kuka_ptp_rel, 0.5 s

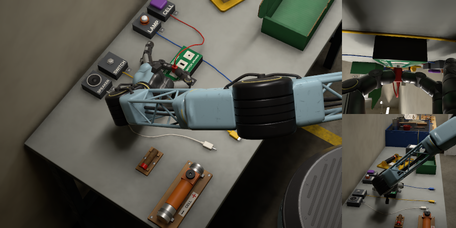R joints -46 71 -38 81 -16 68 38, 737 54 52, -12 -86 -50, 99 -13 0, 11, tips 0 -19 157, 30 106 172, 0 15 159, -30 98 175. Torso joints 518. Camera 338 886 1456, 22 -43 -88, -91 -41 -3

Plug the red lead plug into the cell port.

PTP_REL {A1 0.16, A2 0.48, A3 0.14, A4 -0.21, A5 0.09, A6 -0.20, A7 0.16}
GRIP(0.0)
SET_thumb({thumb_x 0.0, thumb_y 2.2, thumb_z -1.0})
SET_index({index_x 0.0, index_y -1.2, index_z 0.9})
SET_middle({middle_x 0.0, middle_y -4.0, middle_z -2.5})
SET_ring({ring_x 0.0, ring_y -1.4, ring_z 0.3})
